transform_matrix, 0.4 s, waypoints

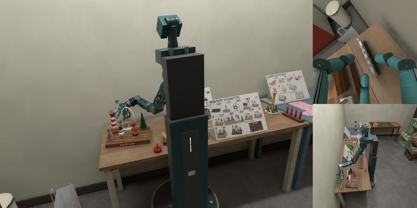R 490 401 106, 9 64 -76, 40 -73 -56, 46, tips 0 -31 153, 27 16 153, -27 16 152. Base. Camera -1053 367 783, 91 -20 -36, -25 -96 -10
matrix: 0.913 0.398 0.088 0.490 0.255 -0.726 0.638 0.401 0.318 -0.560 -0.765 0.106; gripper: 0.046; thumb: 0.000 -0.031 0.153; index: 0.027 0.016 0.153; middle: -0.027 0.016 0.152
base: 0.000 0.000 0.000

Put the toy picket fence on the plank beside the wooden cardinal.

matrix: 0.913 0.398 0.089 0.492 0.255 -0.727 0.637 0.423 0.318 -0.559 -0.766 0.063; gripper: 0.047; thumb: 0.000 -0.030 0.153; index: 0.026 0.015 0.153; middle: -0.026 0.015 0.152
